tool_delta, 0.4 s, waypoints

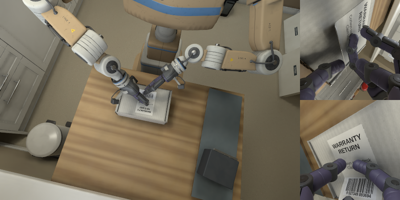R 3 627 174, 51 81 -29, -61 58 54, 8, tips 0 -13 146, 0 11 146. L 15 610 223, -74 50 -45, -13 -75 -64, 15, tips 0 16 146, 0 -15 147. Base. Camera 1547, 4 96 28, 100 -5 0

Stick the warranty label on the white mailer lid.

R501509507499500500540i500540505 L497497498505500496501t500500500i500500499 B500501500
